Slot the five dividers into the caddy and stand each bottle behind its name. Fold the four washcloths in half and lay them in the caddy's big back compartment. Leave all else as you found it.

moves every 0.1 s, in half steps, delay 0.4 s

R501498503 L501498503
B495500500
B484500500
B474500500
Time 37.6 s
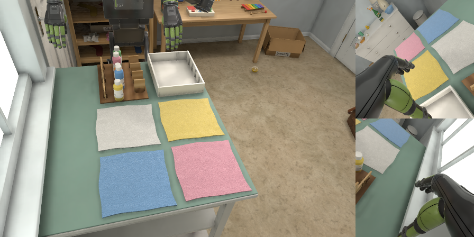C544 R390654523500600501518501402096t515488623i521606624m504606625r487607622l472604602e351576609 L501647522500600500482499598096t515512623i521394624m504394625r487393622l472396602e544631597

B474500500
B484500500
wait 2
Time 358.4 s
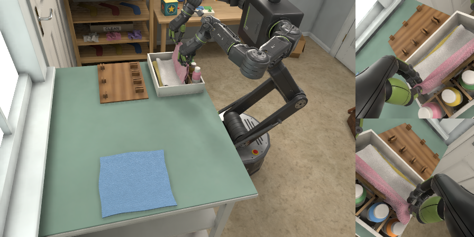C544 R516680582514599503409514460000t515543623i525557626m504553625r490543556l478542551e536643667 L528682534514599504599486507002t518458623i525442625m507442625r490457556l478458551e584635466

hold
L502496501
hold
hold
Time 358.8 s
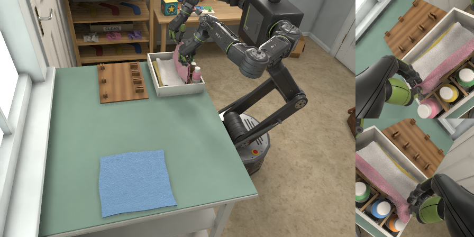C544 R517680583520598505411521460000t515543623i525557626m504553625r490543556l478542551e536642666 L529682534520598505598480506002t518458623i525442625m507442625r490457556l478458551e583634467

hold
hold
hold
R504498501501500498500 L504500499501500498500
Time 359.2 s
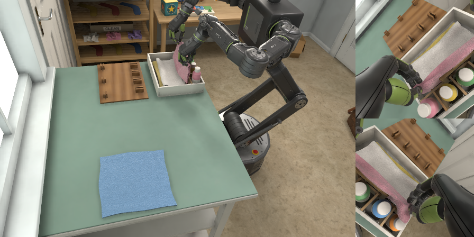C544 R517680583520598505411521460000t515543623i525557626m504553625r490543556l478542551e536642666 L529681534521598505598479506002t518458623i525442625m507442625r490457556l478458551e583634467

R504498501502500494500 L504500499502500494500
R506500502502500490500 L504500501503500491500
R506500502502500488500 L506500502502500488500e493494506
R506500502503500486500t503524488 L506500502502500488500
R506500502503500486500m501489494 L508498503503500486500
R508500503505500487500 L508500503503500486500
R508500501504500489500 L508500503503502486500
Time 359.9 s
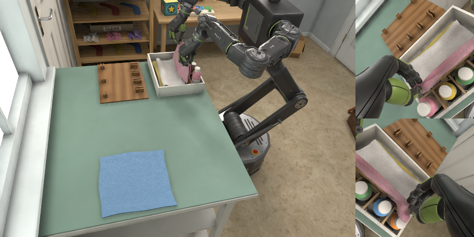C544 R518680583524597506412525460000t515543623i525557626m504553625r490543556l478542551e536642665 L530682534524597506597475506002t518459623i525442625m507442625r490457556l478458551e583634467

R506500500502500490500i496485494 L506500500504500489500
R504500501501500492500 L504500499503500492500
hold
hold
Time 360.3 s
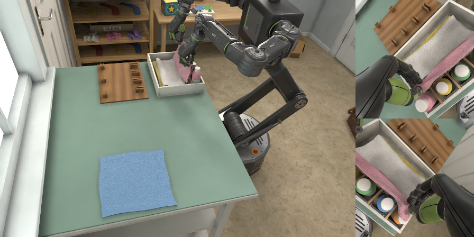C544 R520681583535593509415536461000t515543623i525557626m505553624r490543556l478542551e535643663 L531682535535593508593464505002t518459623i525442625m507442625r490457556l478458551e581634469

hold
hold
hold
hold
